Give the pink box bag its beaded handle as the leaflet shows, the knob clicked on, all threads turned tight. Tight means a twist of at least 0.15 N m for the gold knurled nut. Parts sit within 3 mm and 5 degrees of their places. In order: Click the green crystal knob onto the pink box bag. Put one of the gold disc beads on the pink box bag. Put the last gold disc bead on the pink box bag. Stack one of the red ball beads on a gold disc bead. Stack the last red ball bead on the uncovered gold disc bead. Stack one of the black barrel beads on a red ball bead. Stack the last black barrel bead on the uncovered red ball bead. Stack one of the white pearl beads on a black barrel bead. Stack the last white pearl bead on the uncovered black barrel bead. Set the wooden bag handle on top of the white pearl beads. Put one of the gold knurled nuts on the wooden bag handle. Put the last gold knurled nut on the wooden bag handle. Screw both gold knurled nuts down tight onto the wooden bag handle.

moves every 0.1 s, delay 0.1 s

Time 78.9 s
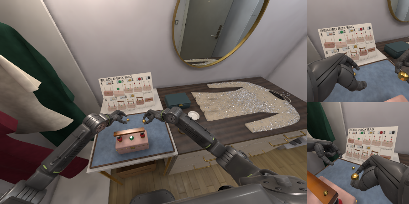C545 R486625335434571476465500594009t513524605i513553605m506538553r492536547l482535544e580614278 L455632343558580516528500404022t512485605i513436606m505464562r492466555l482467550e401608247

R495472459 L480554535504495492500
R498484468 L479554535503495493500
R500493481 L480552534502496494500
L481549532502497496500
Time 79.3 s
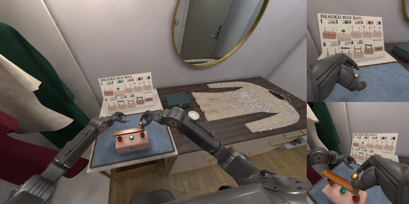C545 R484615322434571476465500594009t514524605i513553606m506538553r492536547l481535543e582615275 L448650356565573522533500405022t512485605i513436606m505464562r492466555l482467550e406609254

L483538526502497498500
L487527519
R500499498 L492515510
hold
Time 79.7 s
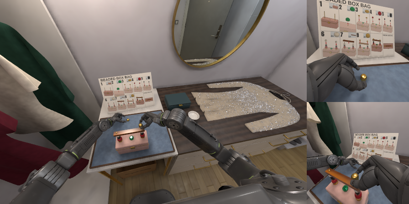C545 R484615321434571475465500594009t514524605i513553606m506538553r492536547l481535543e582615274 L443663364567570525535500406022t512485605i513436606m505464562r492466555l482467550e412607262

hold
hold
hold
hold
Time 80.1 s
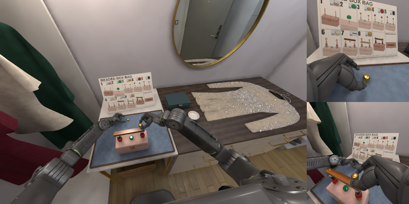C545 R484615321434571475465500594009t514524605i513553606m506538553r492536547l481535543e582615275 L442664365566571525535500406022t512485605i513436606m505464562r492466555l482467550e413607263

hold
R501504499502500501500 L503501500
R502508500503500502500 L506504500
R502510500503500502500 L509507501
R502509500 L510509502
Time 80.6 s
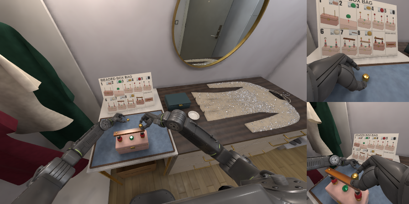C545 R484617321433570477465497594009t514524605i513553606m506538553r492536547l481535543e583615273 L444665366566571525535500406022t512485605i513436606m505464562r492466555l482467550e414608263

R501506499 L510509502
R500504499 L508508502t500496500i499505500
R500502499t500508498i501491497 L507505502t500494500i499507500
Rt500505498i501494498m500500501r500499501 L504503501i500508500
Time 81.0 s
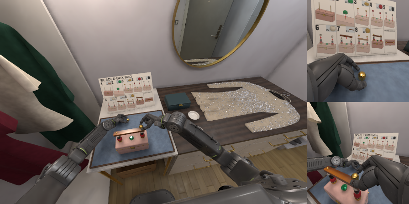C545 R484619321432570477465496594009t514524605i513553606m506538553r492536547l481535543e583616272 L447669367566571525535500406017t513482605i512440606m505464562r492466555l482467550e418609265

Rm500499502r500499502l501500501 L503501500t500495499i501508499
Rl501500502 Lt500495499i501509499
Rm500500502 Lt500495500
R500500499 Lt499500500i500501500
